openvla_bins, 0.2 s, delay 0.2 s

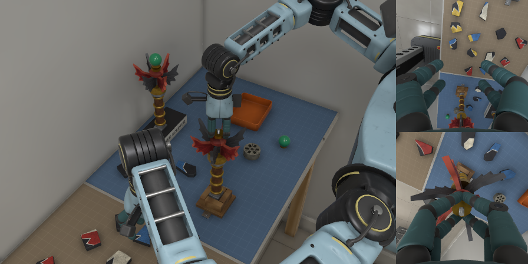R 53 2 1189, 1 73 69, 2 -69 73, 0, tips 20 -5 130, 19 6 130, -19 8 130, -19 -7 131. L -86 191 872, 0 73 69, -93 -25 27, 56, tips 18 36 131, 19 -36 131, -19 -36 131, -19 36 131. Base. Camera 1107, 0 -73 -68

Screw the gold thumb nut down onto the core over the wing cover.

128 128 128 128 192 187 0 128 128 128 128 128 128 128 128 128 128 128 128 128 128 128 128 128 128 128 128 128 128 128 128 128 128 128 128 128 128 128 128 128 128
